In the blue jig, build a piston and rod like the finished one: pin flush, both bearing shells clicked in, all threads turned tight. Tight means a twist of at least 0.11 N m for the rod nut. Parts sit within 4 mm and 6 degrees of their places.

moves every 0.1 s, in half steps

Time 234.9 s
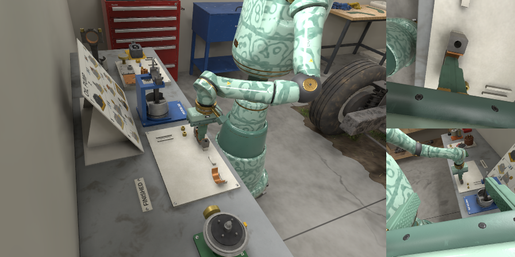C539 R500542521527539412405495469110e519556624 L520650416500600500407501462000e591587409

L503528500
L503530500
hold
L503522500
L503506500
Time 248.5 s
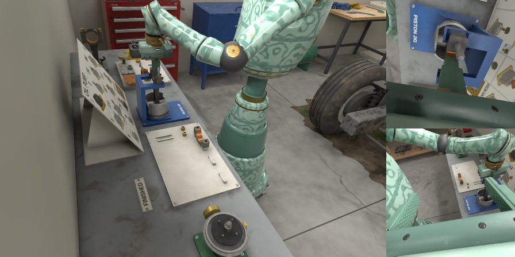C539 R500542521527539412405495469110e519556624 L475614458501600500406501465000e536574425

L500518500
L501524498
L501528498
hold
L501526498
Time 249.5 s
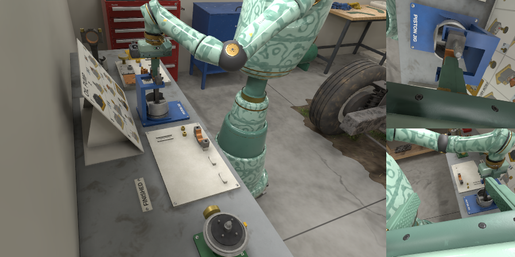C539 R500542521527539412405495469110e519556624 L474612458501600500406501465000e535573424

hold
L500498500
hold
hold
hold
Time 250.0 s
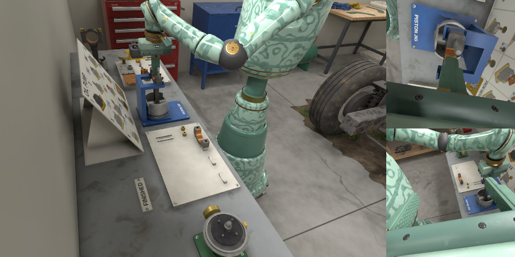C539 R500542521527539412405495469110e519556624 L474611458501600500406501465000e535572424

L502508501500500500528
L502518501
L500522500
L500518500
L503510500
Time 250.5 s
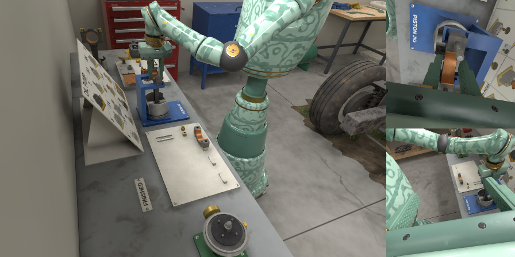C539 R500542521527539412405495469110e519556624 L474615458501600500406501465028e536574425

L503504500
hold
L500500500500502500472
hold
hold
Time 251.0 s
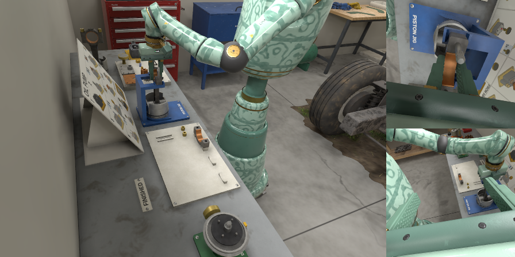C539 R500542521527539412405495469110e519556624 L475615458501600500406501465021e537574425

hold
hold
L500496500
L500494500
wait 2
L500498500
L500500500500502500510e503506507
L500500500500502500507
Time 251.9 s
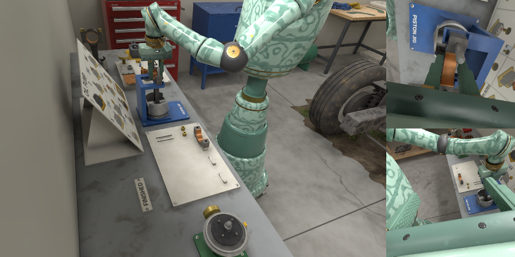C539 R500542521527539412405495469110e519556624 L474615458501600500406501465025e537575425

hold
hold
hold
hold
L502482501
L509464501500498500500
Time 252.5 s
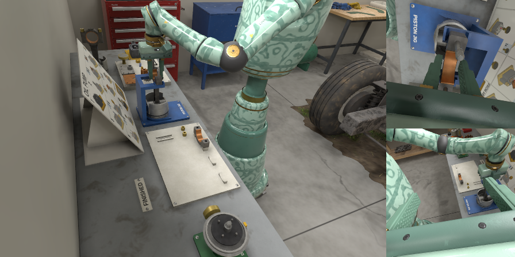C539 R500542521527539412405495469110e519556624 L475613458501600500406501465028e536574425

L538460505499500502500
L570472509496504502500
L577494499489512505500
L563514484480520508500
L547524472474524508500e535506471
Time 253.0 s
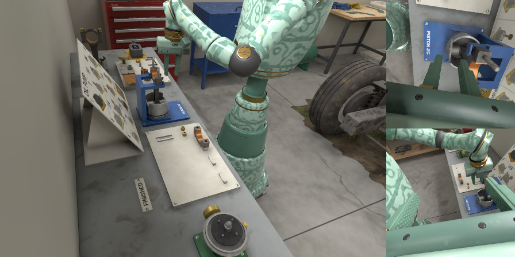C539 R500542521527539412405495469110e519556624 L490610457495599490403493475028e543572415

L538528468473526510504e533506475
L533530467473526510500e537512480
L534530470472526512511
L532528469472526512500
L532528469475526511510
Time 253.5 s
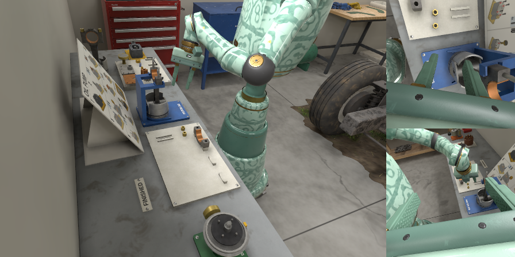C539 R500542521527539412405495469110e519556624 L498617449481594470402480500042e553576410

L531526468473526510500
L532526469472526512510
L531526471472526512500
L533526472473526513511
L531526471473526513500
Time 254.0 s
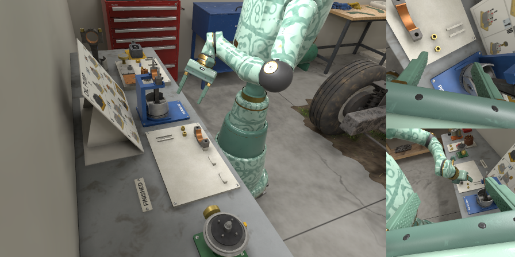C539 R500542521527539412405495469110e519556624 L507625440461580455409473532073e565577404

L531526471472526512510
L530524472472526512500
L530524472475526511510
L532524473473526513500
L532524473472526512510
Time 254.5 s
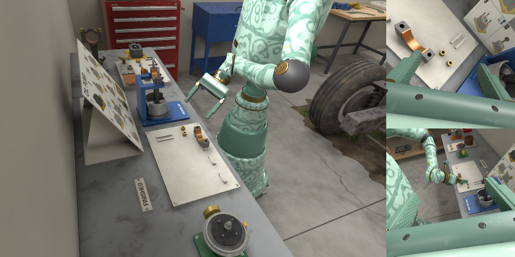C539 R500542521527539412405495469110e519556624 L515632433441562449423475559103e573573398

L532524473472526512500
L530524475473526513507
L532524476473526513500
L532524476473526510500
L532524476473526510500
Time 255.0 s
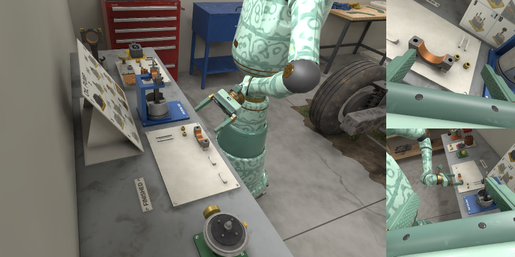C539 R500542521527539412405495469110e519556624 L523639426423543452442485580110e579572396

L531524478475526511500
L530522479476524512500
L527520483477522511500
L522516486480518508500
L518514488486514505500
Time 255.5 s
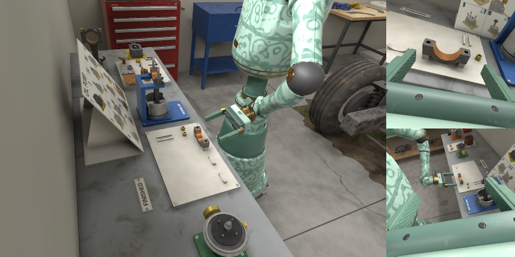C539 R500542521527539412405495469110e519556624 L530644421411526462460498592110e582573396

L510508493493506503500
L504502498497502500500
hold
hold
hold
hold
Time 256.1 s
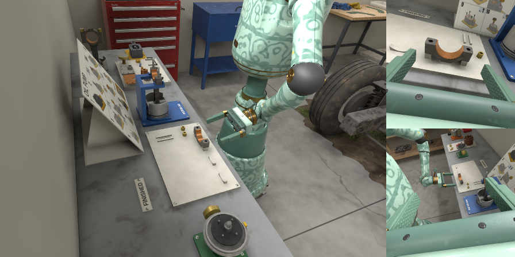C539 R500542521527539412405495469110e519556624 L531645421410525464462500593110e583573397

L485504489
L470508481e480498500
L459510478e474498501
L457510481e476500502
L460510484500498500500
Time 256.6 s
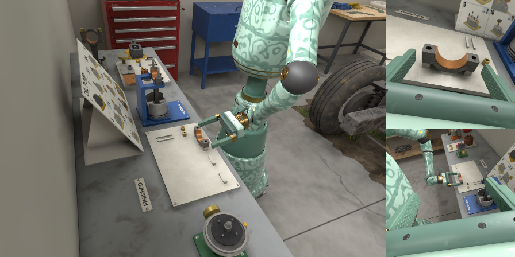C539 R500542521527539412405495469110e519556624 L522647416410524464462500593110e578573397

L468508487
L483504493500500500500
hold
hold
L502498501500500500460
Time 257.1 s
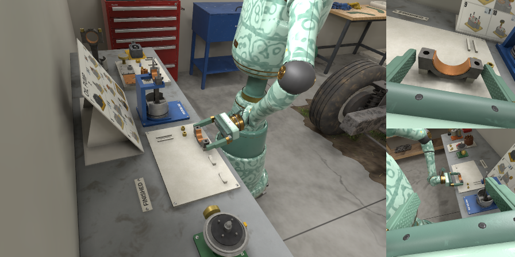C539 R500542521527539412405495469110e519556624 L519648415410524463462500593110e576573397

L500498500500500500460
L500500500500500500460
L500500500500500500490
L500500500500500500490
L500500500500500500490
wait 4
L500480500
L500460500
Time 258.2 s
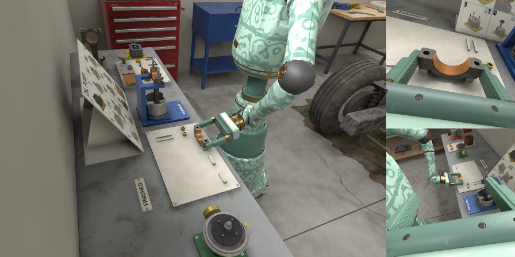C539 R500542521527539412405495469110e519556624 L519648415410525463462500593095e576572396

L498442499503500502500
L499432502510498507500
L493428503518498513500
L489434502527496517500
L486440502532496521500
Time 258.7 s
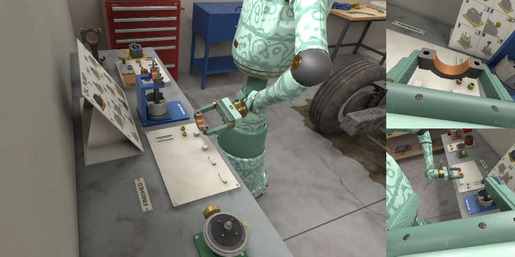C539 R500542521527539412405495469110e519556624 L518630415409523465461485591095e580562390

L488446503532496521500e504474488
L488450503532496521500
L488450503533496519500
L488450503535496520500
L488448503535496520500
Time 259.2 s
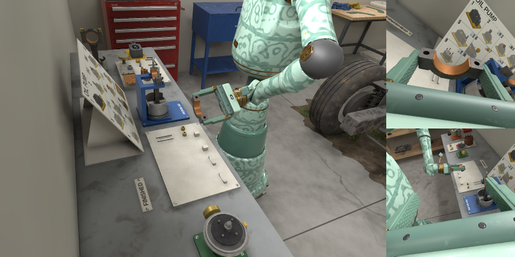C539 R500542521527539412405495469110e519556624 L514619416408518467462455581095e582555387

L488450503533496519500
L488448503532496521500
L488450503532496521500
L488450503535496520500
L486454505535496520500
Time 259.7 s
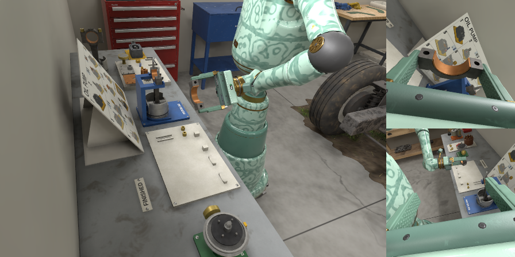C539 R500542521527539412405495469110e519556624 L511606416406512468470426560095e585550385

L488456506533496519500
L487458508533498519500
L486460509533498519500
L485464511533498519500
L483466513535498520500
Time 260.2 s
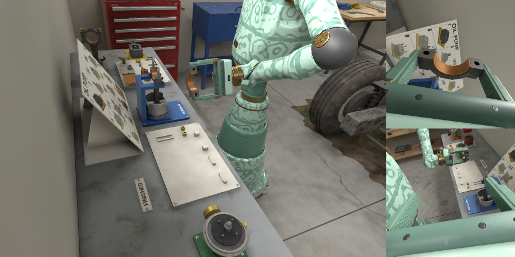C539 R500542521527539412405495469110e519556624 L506594419406506467484406529095e585548384

L485470514535498520500
L484474515533500519500
L483476517534500517500
L482478519534500517500
L482480519533502519500e480512508
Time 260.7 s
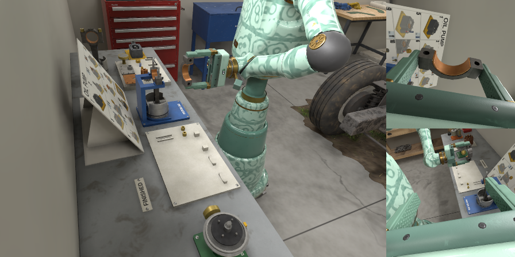C539 R500542521527539412405495469110e519556624 L501587423406501467500400497095e583551385

L482484522533502519500
L481486523533502519500
L480490525536502519500
L480492525535502520500
L478494526533504519500
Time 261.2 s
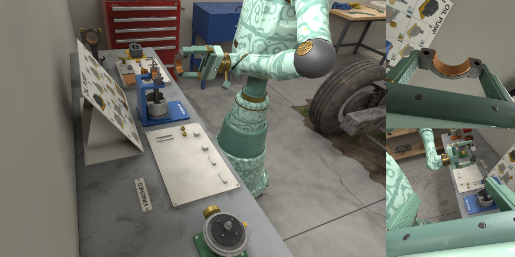C539 R500542521527539412405495469110e519556624 L496585429406494467517408466095e578557388

L479496529533504519500
L478498531534504517500
L478504531533504519500
L477506532533506519500
L475508534533506519500
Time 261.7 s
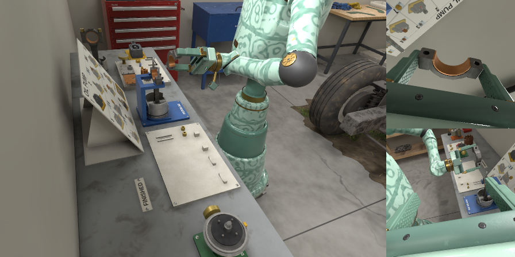C539 R500542521527539412405495469110e519556624 L490585437406488468530427439095e573567394

L477508535534506517500e476536530
L477510535533506519500e475536531
L475508534533506519500e478536534
L475508534533506519500e481536536
L478510534534506517500e483534537
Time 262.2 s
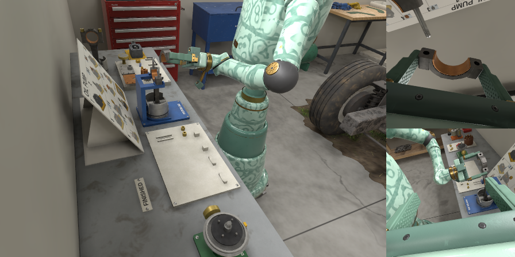C539 R500542521527539412405495469110e519556624 L483588446407482468537455419095e567577403

L477510535533506519500e484534540
L475510534533506519500e482534542
L475510534533506519500e484532543
L479510532532506518500e484528543
L483506527527504514500e487522535
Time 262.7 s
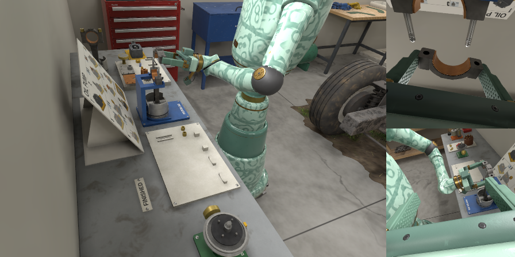C539 R500542521527539412405495469110e519556624 L477591454409477466538486408095e563586414

L488504521520504510500e490516527
L493502510511502505500e495508514
hold
hold
hold
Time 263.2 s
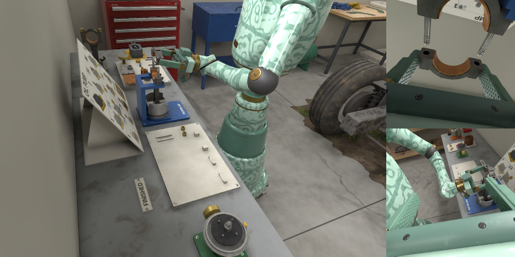C539 R500542521527539412405495469110e519556624 L474592457410476464537500407095e562588418

L502498501
hold
L502498501
L502496501
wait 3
L498504499
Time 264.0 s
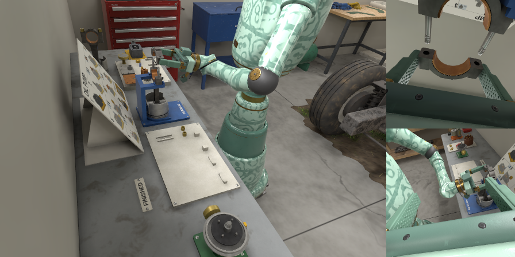C539 R500542521527539412405495469110e519556624 L474592458410476464537500407095e562588418

L494512498501500498500
L494514498
L496512499501502498500
L498512499
L500512500
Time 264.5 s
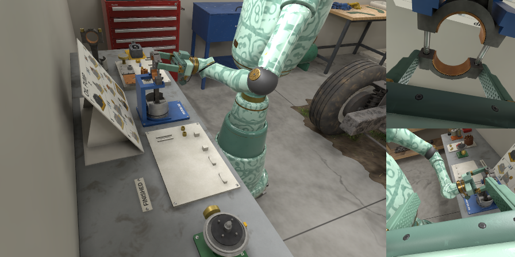C539 R500542521527539412405495469110e519556624 L473596457409477465536500407095e562588418

L500520500
L500528500
L502530501
L502528501
L502524501
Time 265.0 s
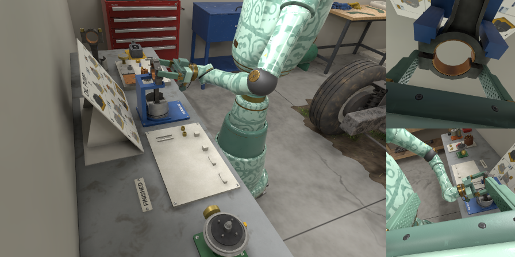C539 R500542521527539412405495469110e519556624 L473604457409477465536500407095e562590421

L502516501
hold
hold
hold
L502500501500500500512
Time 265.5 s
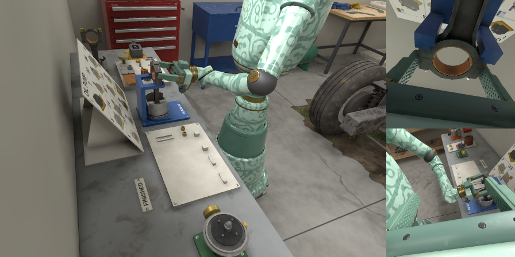C539 R500542521527539412405495469110e519556624 L473605457409478465536500407098e563591422

Le494496498
hold
hold
L501500498
hold
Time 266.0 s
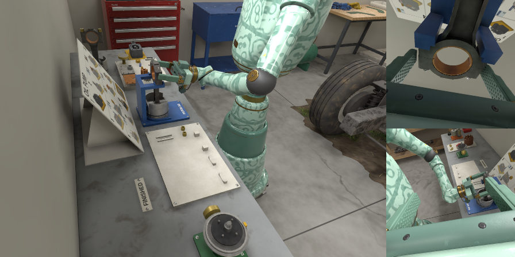C539 R500542521527539412405495469110e519556624 L473605457409478465536500407107e562591422

hold
hold
L517500507
L537500514
L560502519502500497500
L572506517506498492500
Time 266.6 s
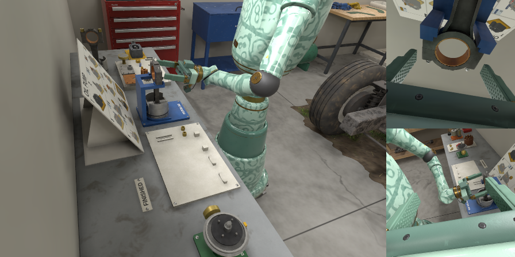C539 R500542521527539412405495469110e519556624 L480606460409479465536500407107e566592421

L556516501513496482500
L530522479519494474500e526496482
L513528468521492471500e516490477
L509530467521492468492
L511528468522492466500
